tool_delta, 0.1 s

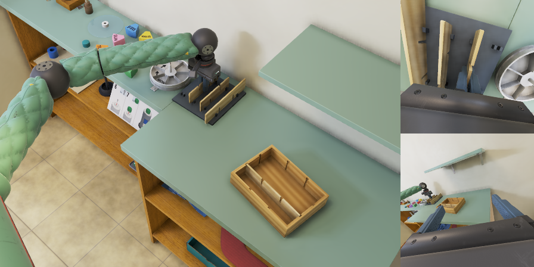R 280 900 187, 38 7 92, 92 7 -38, 110. L 12 1123 1111, 0 100 0, -77 0 64, 4. Base. Camera 1979, 0 78 62, 100 0 0

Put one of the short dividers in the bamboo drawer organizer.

R500500500500500500500 L500499480500500499496
